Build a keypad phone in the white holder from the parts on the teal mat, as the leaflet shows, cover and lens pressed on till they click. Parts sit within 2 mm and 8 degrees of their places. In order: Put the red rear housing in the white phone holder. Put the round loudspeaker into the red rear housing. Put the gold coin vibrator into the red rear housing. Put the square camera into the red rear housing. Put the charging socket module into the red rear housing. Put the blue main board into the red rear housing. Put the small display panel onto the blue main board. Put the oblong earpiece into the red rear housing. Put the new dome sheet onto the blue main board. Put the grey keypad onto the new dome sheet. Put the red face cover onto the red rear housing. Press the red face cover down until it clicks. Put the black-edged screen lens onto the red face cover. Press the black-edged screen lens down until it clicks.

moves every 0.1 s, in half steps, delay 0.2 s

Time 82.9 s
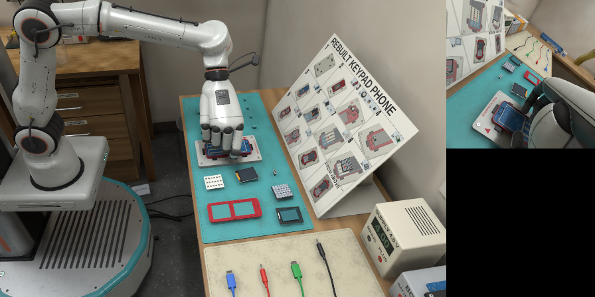C543 R510670431499600499517499401025t523534654i524599656m509562605r486555591l470555583e398590455

Rr500501502
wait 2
R503488490500498500500t501501501i500499501
R509476479500496500500
R523476455500492500500
R535484430500488500500
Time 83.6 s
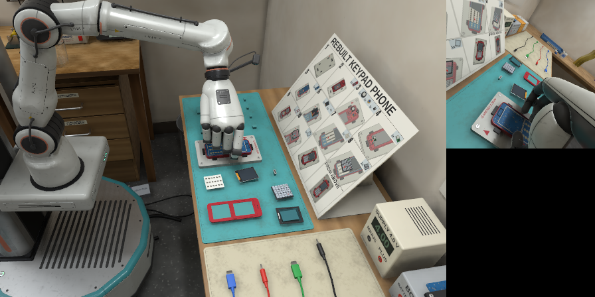C543 R511668430499600499518499402025t523535655i524599657m509562605r486557594l470555584e398590455

R541496417502486498500
R541504417500486498500
R529518438500488498500
R520526460498492498500
R509516481
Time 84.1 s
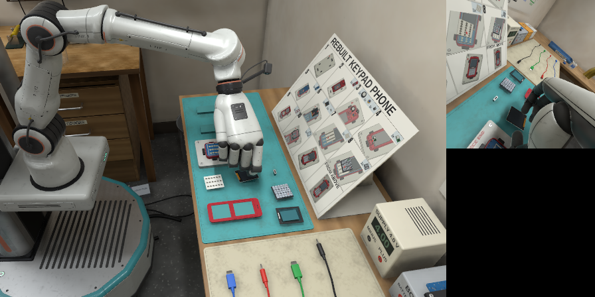C543 R521667411498600500529500404024t524535655i524598657m509562605r486557594l470555584e403592450

R501504496i500499499
hold
hold
R498504502
R498508502500498498500
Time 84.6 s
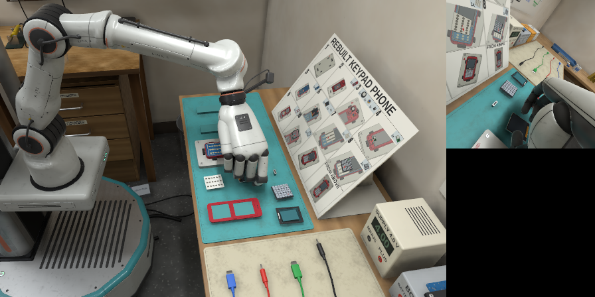C543 R523670408499600499531500405023t524535655i524598656m509562605r486557594l470555584e405593449

R498510502
R496508499
hold
R498500500
hold
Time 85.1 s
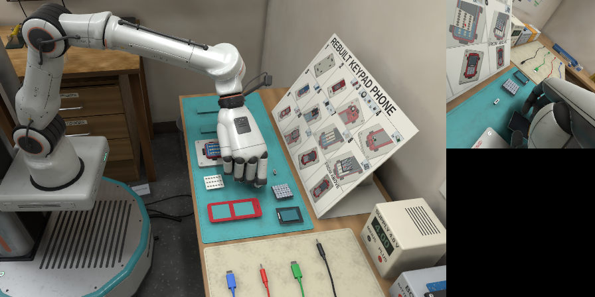C543 R522673408500600499532499405023t524535655i524598656m509562605r486557594l470555584e405592449

hold
Rt500503499i500498500
Rt500505499i500495500
hold
Rt500503500i500495500
Rt500500499i500498499m500500499r500501499
Rt500501499i500497498m500500496r500500496l501501497
